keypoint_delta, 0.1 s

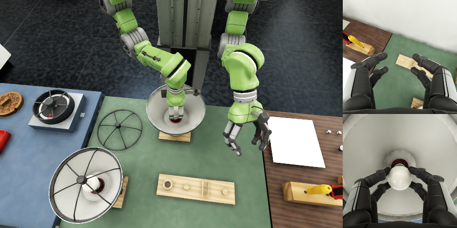R 6 680 397, 0 100 0, 3 0 -100, 35, tips 19 -26 146, 18 25 146, -18 25 146, -18 -25 146. L 222 547 186, 16 74 -65, -97 0 -24, 54, tips 18 35 146, 18 -35 147, -18 -35 146, -18 35 147. Base. Camera 890, -1 88 48, 100 2 0

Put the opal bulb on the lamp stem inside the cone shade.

R501500500498501504501501495t500499500i500501500m500501500r500499500 L500500500505500502496500500i500500500r500500500 B500500500
